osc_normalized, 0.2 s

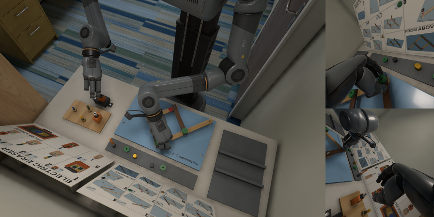R 532 -115 991, 46 11 -88, 58 72 39, 30, tips 17 23 123, 26 70 124, 6 70 124, -13 40 67. L 521 198 878, 1 -1 -100, -35 -94 1, 29, tips 16 -24 123, 26 -70 125, 6 -70 125, -13 -40 67. Base. Camera 752 357 1696, -40 -25 -88, -58 82 3

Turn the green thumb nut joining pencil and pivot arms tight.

[0.000, 0.000, 0.000, 0.000, 0.000, 0.000, 0.36, 0.000, 0.000, 0.000, 0.000, 0.000, 0.000, 0.000, 0.000, 0.000, 0.000, 0.000, 0.000, 0.002, 0.000, -0.001, 0.000, 0.006, -0.010, 0.56, -0.002, -0.027, -0.002, -0.004, 0.034, 0.000, 0.000, 0.026, 0.000, 0.000, 0.000, 0.000, 0.000, 0.000, 0.000]
